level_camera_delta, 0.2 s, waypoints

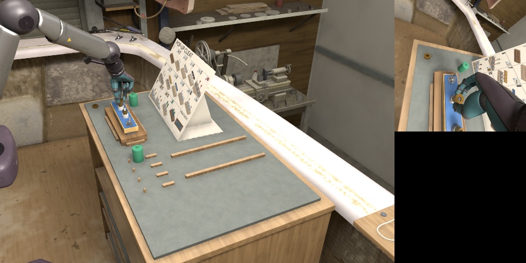R -311 673 1354, -4 98 -17, 20 18 96, 18, tips 15 30 125, 24 61 125, 6 63 125, -10 43 56, -22 41 51. Base. Camera 792, 0 52 85, 100 0 0

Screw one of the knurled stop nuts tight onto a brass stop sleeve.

R502499500500580499485t503525492i498489497m500488496r500500500l500500500 B500500500
